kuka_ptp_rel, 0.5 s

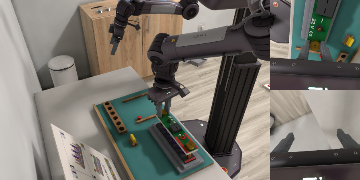R joints -1 9 -6 106 -34 -79 43, 498 -180 153, 37 0 -93, 0 100 0, 110. L joints 43 70 -77 113 -66 -26 64, 331 295 113, 0 0 -100, 89 46 0, 26. Torso joints 871. Base. Camera 487 922 717, -7 -79 -61, -99 11 -3

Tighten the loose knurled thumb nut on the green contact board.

L: PTP_REL {A1 2.27, A2 0.18, A3 -2.81, A4 0.16, A5 0.90, A6 0.22, A7 -56.91}
L: GRIP(0.0)
